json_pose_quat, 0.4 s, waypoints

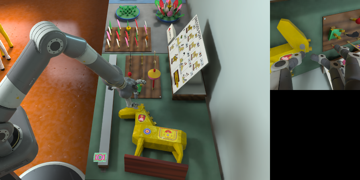R 715 73 117, 47 -1 -88, 61 72 32, 18, tips 0 -46 177, 30 72 181, 0 -4 167, -30 91 179. Base. Camera 279 -698 1266, 31 55 -78, 87 -50 -1
{"arm": {"position": [0.715, 0.073, 0.117], "rotation": [0.226, 0.362, 0.900, 0.084], "gripper": 0.018, "thumb": [0.000, -0.046, 0.177], "index": [0.030, 0.072, 0.181], "middle": [0.000, -0.004, 0.167], "ring": [-0.030, 0.091, 0.179]}, "base": [0.000, 0.000, 0.000]}

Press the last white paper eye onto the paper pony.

{"arm": {"position": [0.719, 0.077, 0.107], "rotation": [0.249, 0.359, 0.889, 0.136], "gripper": 0.007, "thumb": [0.000, -0.034, 0.174], "index": [0.030, 0.068, 0.180]}}
